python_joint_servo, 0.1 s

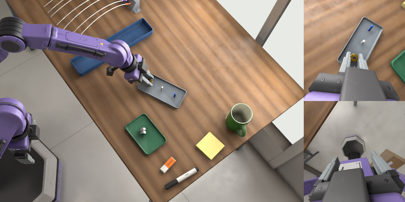R joints 156 25 73 85 95 139 -172, 350 -77 267, 0 0 -100, 0 -100 0, 94. L joints 141 4 4 73 11 -40 -2, 710 233 31, 55 -10 -83, -17 -98 0, 23. Torso joints 481. Camera 639 -387 1283, 6 39 -92, 100 -4 5
right.servo_j([2.725, 0.431, 1.282, 1.487, 1.655, 2.435, -3.004])
right.gripper.move(0.094)
left.servo_j([2.461, 0.076, 0.070, 1.280, 0.197, -0.698, -0.030])
left.gripper.move(0.023)
torso.move(0.481)

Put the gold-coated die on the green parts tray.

left.servo_j([2.469, 0.076, 0.071, 1.271, 0.200, -0.716, -0.022])
left.gripper.move(0.000)
